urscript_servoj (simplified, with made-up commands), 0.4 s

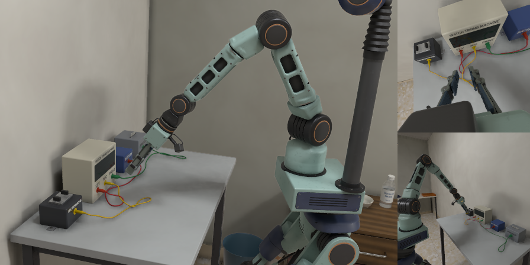R joints -32 27 -33 119 29 6 -7, 597 -9 148, 55 -14 -83, -25 -97 0, 32. Torso joints 344. Base. Camera 451 1368 727, -4 -95 -31, -100 3 6
servoj([-0.5593, 0.4722, -0.5754, 2.0745, 0.5018, 0.1038, -0.1227])
rq_move(196)
set_torso([0.344])
set_base([0.000, 0.000, 0.0000])

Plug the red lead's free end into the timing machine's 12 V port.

halt
